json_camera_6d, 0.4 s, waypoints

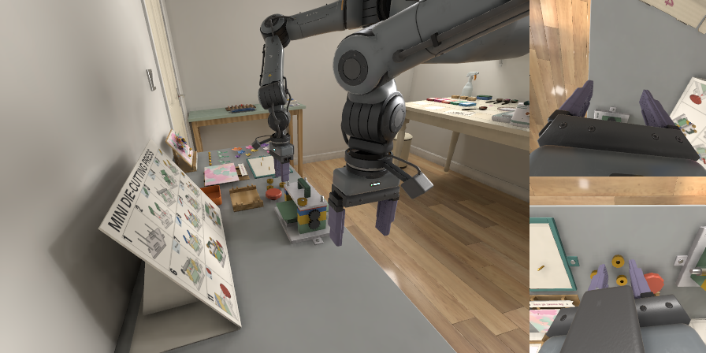R 64 -3 918, 7 90 42, 40 36 -84, 40. L 172 99 450, 7 90 42, -97 16 -17, 83. Base. Camera 439, -7 -90 -42
{"right": {"position": [0.064, -0.003, 0.918], "rotation": [0.915, -0.227, 0.335, 0.398, 0.363, -0.843], "gripper": 0.040}, "left": {"position": [0.172, 0.099, 0.450], "rotation": [0.225, 0.399, -0.889, -0.972, 0.159, -0.174], "gripper": 0.083}, "base": [0.000, 0.000, 0.000]}

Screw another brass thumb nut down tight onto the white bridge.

{"right": {"position": [0.067, 0.023, 0.930], "rotation": [0.918, -0.225, 0.327, 0.391, 0.373, -0.842], "gripper": 0.040}, "left": {"position": [0.173, 0.099, 0.451], "rotation": [0.225, 0.399, -0.889, -0.972, 0.159, -0.174], "gripper": 0.083}, "base": [0.000, 0.000, 0.000]}
